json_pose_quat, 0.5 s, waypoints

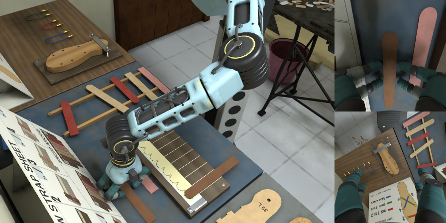R 489 -27 1149, 0 0 -100, 0 100 0, 112, tips 19 -66 131, 19 66 131, -19 66 131, -19 -66 131. L 429 524 818, 0 0 -100, -90 -44 0, 27, tips 19 22 109, 19 -22 109, -19 -21 110, -19 21 109. Base. Camera 475 974 1590, -21 -66 -72, -97 24 6
{"right": {"position": [0.489, -0.027, 1.149], "rotation": [0.001, 0.000, -1.000, 0.001], "gripper": 0.112, "thumb": [0.019, -0.066, 0.131], "index": [0.019, 0.066, 0.131], "middle": [-0.019, 0.066, 0.131], "ring": [-0.019, -0.066, 0.131]}, "left": {"position": [0.429, 0.524, 0.818], "rotation": [0.001, 0.848, -0.529, 0.000], "gripper": 0.027, "thumb": [0.019, 0.022, 0.109], "index": [0.019, -0.022, 0.109], "middle": [-0.019, -0.021, 0.110], "ring": [-0.019, 0.021, 0.109]}, "base": [0.000, 0.000, 0.000]}

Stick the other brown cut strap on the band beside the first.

{"left": {"position": [0.431, 0.523, 0.811], "rotation": [0.000, 0.850, -0.527, 0.000], "gripper": 0.026, "thumb": [0.019, 0.020, 0.109], "index": [0.019, -0.021, 0.109], "middle": [-0.019, -0.022, 0.109]}}
